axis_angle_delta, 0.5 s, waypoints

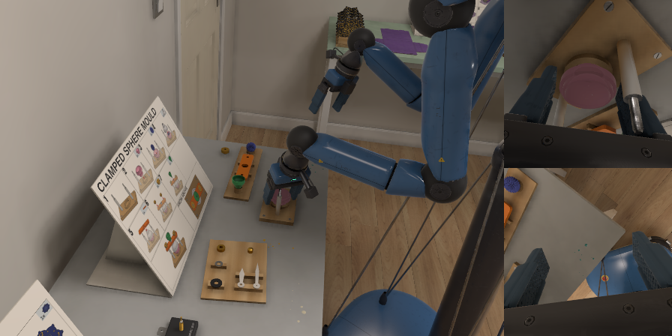R 442 -54 973, 28 13 -95, -20 -96 -19, 94. L 366 246 837, 31 -15 -94, 47 88 1, 67. Base. Camera -256 1157 1623, 52 -66 -54, -76 -65 6

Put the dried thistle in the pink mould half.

left position: 0.1 -0.1 5.4
base: 0.0 0.0 0.0
